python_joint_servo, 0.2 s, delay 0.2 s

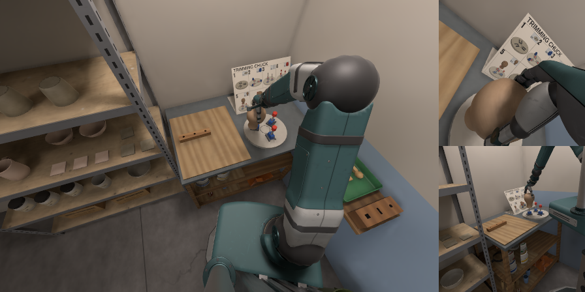R joints -8 30 109 4 -7, 627 94 238, 2 -7 -100, 97 23 0, 90, tips 15 -7 124, 21 97 125, 4 98 125. Torso joints 732. Camera 8 185 869, 52 9 -85, 17 -99 0
arm.servo_j([-0.145, 0.522, 1.908, 0.062, -0.114])
arm.gripper.move(0.090)
arm.move_thumb(0.015, -0.007, 0.124)
arm.move_index(0.021, 0.097, 0.125)
arm.move_middle(0.004, 0.098, 0.125)
torso.move(0.732)

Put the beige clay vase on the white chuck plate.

arm.servo_j([-0.012, 0.645, 1.693, 0.153, -0.124])
arm.gripper.move(0.075)
arm.move_thumb(0.016, 0.024, 0.126)
arm.move_index(0.021, 0.076, 0.126)
arm.move_middle(0.004, 0.086, 0.125)
